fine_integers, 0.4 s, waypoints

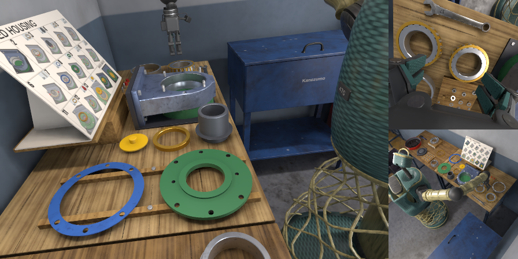R 709 -504 981, 0 0 -100, -19 98 0, 112. Base. Camera 481 559 1266, 14 -82 -55, -99 -11 -9
70923,-50427,98070,-2967,31268,-72,11189,0,0,0

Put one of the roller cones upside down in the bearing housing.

70890,-50270,93432,-3055,31253,-72,6436,49,0,-2
